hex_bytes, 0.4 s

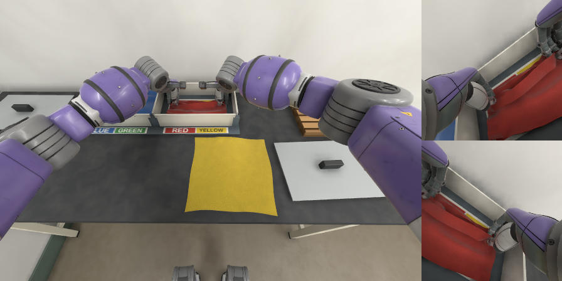R 37 449 508, 0 100 -1, -4 1 100, 0, tips 16 46 121, 23 58 125, 5 58 124, -12 54 122. L -143 449 509, 0 100 0, -3 0 -100, 0, tips 16 -47 121, 17 -59 125, 4 -53 124, -13 -53 121. Base. Head 0 54. Camera 470, 0 81 58, 100 0 0

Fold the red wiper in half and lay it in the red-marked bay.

8027FF7CC800800800FFF8008008008008008008008008008008008007FB8037D5800800800FFF800800800800800800800800800800800800800800800800800
